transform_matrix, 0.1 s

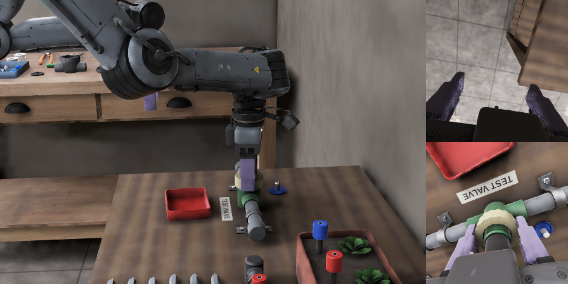R 434 31 69, 0 0 -100, 18 98 0, 57. L 217 327 164, 0 0 -100, 0 -100 0, 94. Base. Camera 323 -1072 555, 3 94 -34, 100 -4 -2
right matrix: -0.984 0.180 0.001 0.434 0.180 0.984 0.002 0.031 -0.001 0.003 -1.000 0.069; gripper: 0.057
left matrix: 1.000 0.000 0.001 0.217 0.000 -1.000 0.000 0.327 0.001 0.000 -1.000 0.164; gripper: 0.094
base: 0.000 0.000 0.000

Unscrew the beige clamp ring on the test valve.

right matrix: -0.958 -0.286 0.000 0.433 -0.286 0.958 0.003 0.032 -0.001 0.003 -1.000 0.069; gripper: 0.047
left matrix: 1.000 0.000 0.000 0.216 0.000 -1.000 0.000 0.327 0.000 0.000 -1.000 0.164
